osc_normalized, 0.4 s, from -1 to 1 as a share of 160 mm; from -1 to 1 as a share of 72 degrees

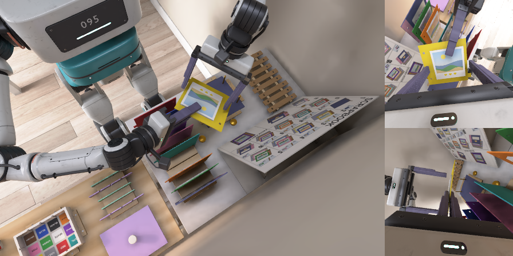R 449 129 217, -11 93 -36, 4 -36 -93, 5. L 433 179 227, 4 -36 -93, -85 -50 15, 128. Base. Camera 664 -62 859, -25 22 -94, 57 82 4

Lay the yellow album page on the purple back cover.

[0.000, 0.000, 0.000, 0.000, 0.000, 0.000, 1.00, 0.013, -0.039, -0.100, -0.010, 0.001, 0.000, -0.91, 0.000, 0.000, 0.000]
